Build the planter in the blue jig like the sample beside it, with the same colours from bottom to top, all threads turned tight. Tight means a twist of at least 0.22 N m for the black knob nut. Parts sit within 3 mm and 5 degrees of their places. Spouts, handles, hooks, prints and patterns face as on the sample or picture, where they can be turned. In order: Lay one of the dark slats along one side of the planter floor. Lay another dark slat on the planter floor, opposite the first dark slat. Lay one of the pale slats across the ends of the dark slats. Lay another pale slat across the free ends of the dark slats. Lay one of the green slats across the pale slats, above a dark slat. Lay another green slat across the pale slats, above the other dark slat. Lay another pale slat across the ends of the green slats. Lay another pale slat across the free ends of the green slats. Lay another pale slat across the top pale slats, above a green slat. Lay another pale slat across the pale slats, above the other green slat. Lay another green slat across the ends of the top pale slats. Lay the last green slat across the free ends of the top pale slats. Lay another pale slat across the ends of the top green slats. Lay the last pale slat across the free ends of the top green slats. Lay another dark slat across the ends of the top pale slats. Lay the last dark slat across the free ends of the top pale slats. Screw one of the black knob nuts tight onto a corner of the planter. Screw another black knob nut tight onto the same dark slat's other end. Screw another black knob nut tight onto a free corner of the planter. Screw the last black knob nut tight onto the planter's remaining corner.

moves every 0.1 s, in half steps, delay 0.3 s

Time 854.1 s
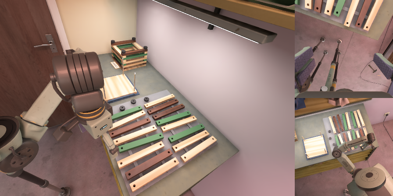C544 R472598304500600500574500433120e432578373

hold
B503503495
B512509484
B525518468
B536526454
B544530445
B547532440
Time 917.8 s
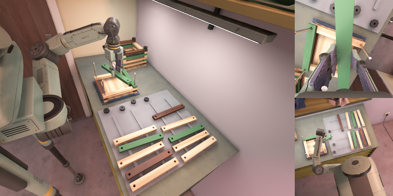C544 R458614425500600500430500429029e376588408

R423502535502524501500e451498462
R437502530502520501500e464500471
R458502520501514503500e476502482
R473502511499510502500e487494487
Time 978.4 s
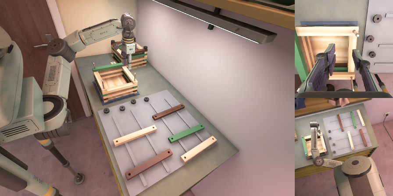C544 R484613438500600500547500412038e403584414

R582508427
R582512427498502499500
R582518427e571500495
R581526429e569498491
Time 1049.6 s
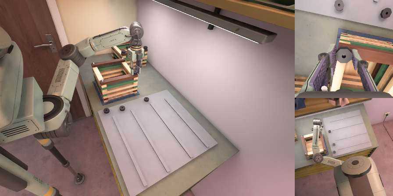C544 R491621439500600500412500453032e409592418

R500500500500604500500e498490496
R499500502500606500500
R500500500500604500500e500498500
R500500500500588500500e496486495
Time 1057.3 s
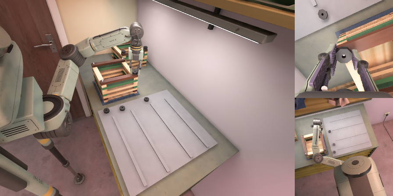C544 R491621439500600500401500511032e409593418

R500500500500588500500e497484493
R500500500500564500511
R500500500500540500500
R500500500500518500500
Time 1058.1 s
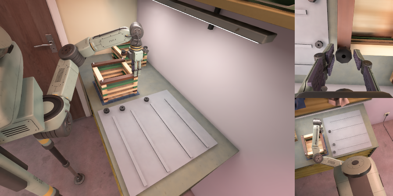C544 R490621439500600500449500586043e409593419

R500500500500448500500e496484495
R500500500500422500500
R498498499500404500500e495476489
R500500500500394500500
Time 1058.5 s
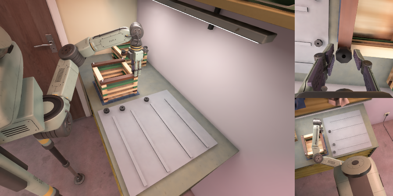C544 R491621439500600500434500575043e408592418

R500500500500390500500e494470487
R500500500500392500500
R500498500500392500500e496470485
R500500500500394500500e498484492
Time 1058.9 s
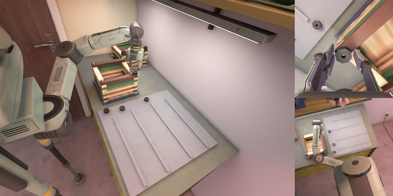C544 R491621439500600500401500510043e407587416

R500500500500392500500
R500500500500392500500e499496497
R500500500500392500500e501506503
R500500500500392500500
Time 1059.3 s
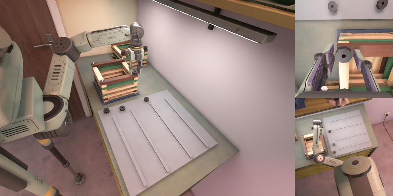C544 R491621439500600500423500436043e407582414

R500500500500392500500e501504503
R500500500500392500500
R500500500500394500500e500502500
R500500500500394500500
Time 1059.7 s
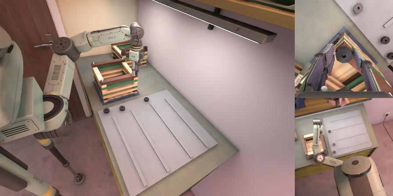C544 R490621439500600500492500400043e407583414

R500500500500394500500e501506503
R500500500500394500500
R500500500500392500500e500500500
R500500500500392500500e501504503
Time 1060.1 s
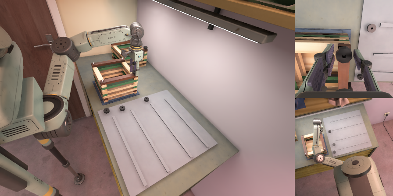C544 R490621439500600500566500424043e407583414

R500500500500394500500
R500500500500394500500e499504502
R500498500500392500500
R500500500500394500500e500502500
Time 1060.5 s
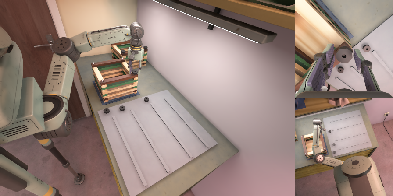C544 R490621439500600500600500494043e407583414

R500500500500392500500
R500500500500392500500
R500500500500394500500
R500500500500414500500e498496499
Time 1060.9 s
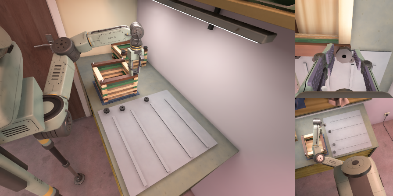C544 R490621439500600500574500567043e407583414

R500500500500436500479e501510506
R500502500500460500500
R500500500502482501500
R500498500502494501500
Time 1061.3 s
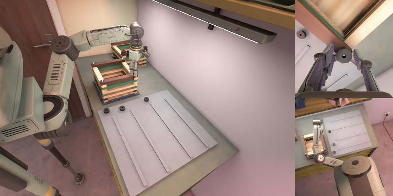C544 R490621439500600500518500598042e406581413

R500498500500498500500
hold
hold
hold
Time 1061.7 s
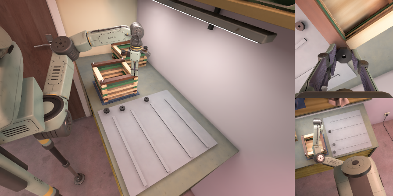C544 R490621439500600500510500600032e407581413

hold
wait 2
R500496500500524500500
R500496500500552500500
R498498499500578500500
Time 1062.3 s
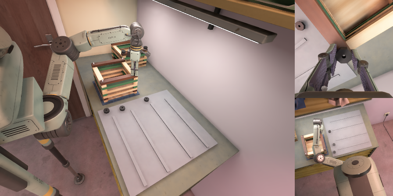C544 R490621439500600500510500600032e407581413

R498498499500596500500e502522511
R498498499500604500500
R498498499500608500500e504524512
R498498499500608500500
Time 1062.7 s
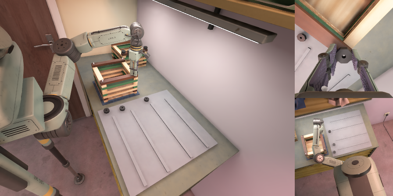C544 R490621439500600500551500586032e407586415

R498498499500610500500e505522511
R498498499500608500500
R498498499500606500500e500500500
R498498499500608500500e499494497
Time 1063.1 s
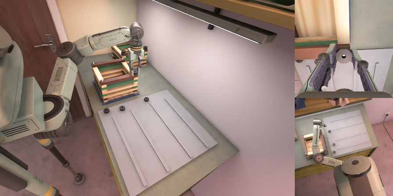C544 R491621439500600500597500524032e408591418

R498498499500608500500e502504501
R498498499499606502500e501496498
R498498499499606502500e499494497
R498498499500606500500
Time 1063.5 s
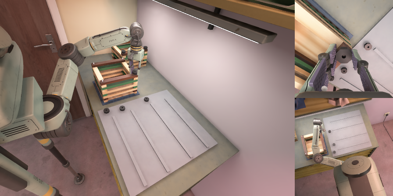C544 R491621439500600500585500447032e408593418

R498498499499606502500e498500499
R497498501499608502500e499492497
R497498501500610500500e503494499
R497498501500606500500e499492497
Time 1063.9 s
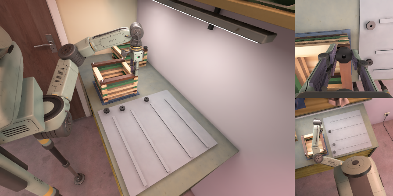C544 R491621439500600500522500403032e408593418

R497498501500608500500
R497498501500608500500e503504502
R499498502500608500500e499492497
R499498502500606500500e503496499
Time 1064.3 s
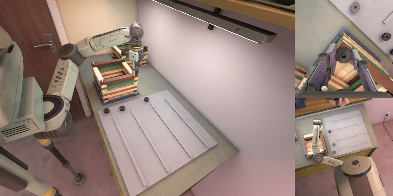C544 R491621439501600500446500416032e408592418

R499498502502608501500e503504502
R499498502502606501500e501496498
R499498502500608500500e503496499
R499498502500608500500e502504501
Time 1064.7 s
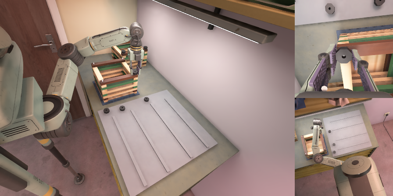C544 R491621439500600500402500480032e408592418

R499498502500604500500e501494498
R499498502500588500500
R499496502500564500511e502504501
R500496500500538500500
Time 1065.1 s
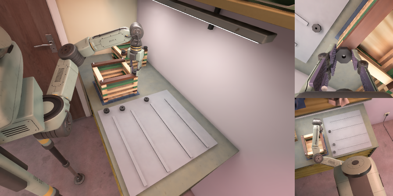C544 R490621439500600500417500556032e408592418

R500498500500520500500
hold
hold
R500500500
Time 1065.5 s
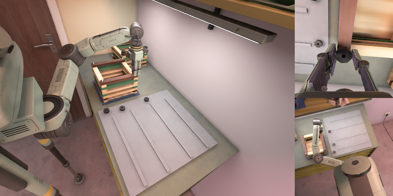C544 R490621439500600500447500585041e409593419

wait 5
R500502500
hold
hold
hold
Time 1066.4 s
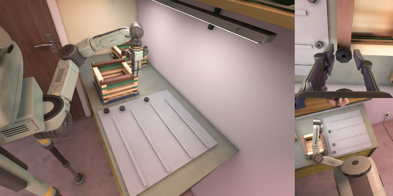C544 R490621439500600500449500586043e409593419

R500500500500476500500
R500500500500448500500e496486495
R500500500500422500500
R498498499500406500500e492476490
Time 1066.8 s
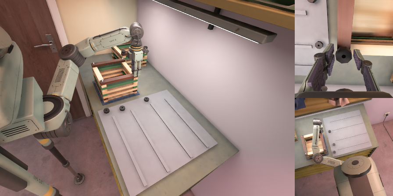C544 R490621439500600500443500582043e409593419

R500500500500396500500
R500500500500392500500e494472487
R500500500500394500500
R500498500500392500500e496470485
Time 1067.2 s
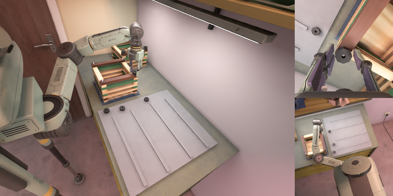C544 R490621439500600500404500530043e407588417

R500500500500392500500
R500500500500392500500e499494497
R500500500500392500500
R500500500500394500500e501504503
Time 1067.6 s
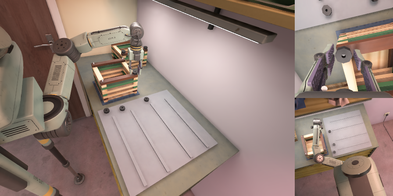C544 R490621439500600500412500453043e406583414

R501498498500392500500
R501500498500392500500e502508504
R500500500500394500500
R500502500500394500500e500500500
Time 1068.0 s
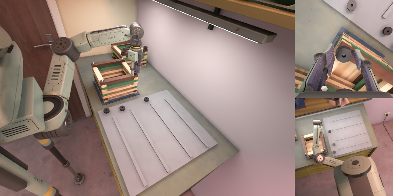C544 R490621439500600500472500404043e406583414

R500500500500392500500e500500500
R500500500500394500500
R500500500500394500500e501504503
R500500500500394500500
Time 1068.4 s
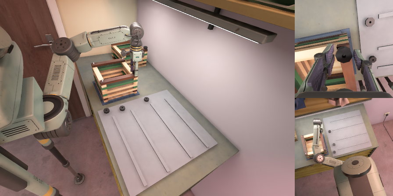C544 R490621439500600500549500413043e406583414

R500500500500414500500
R500500500500436500479e501504503
R500500500500460500500
R500502500500480500500
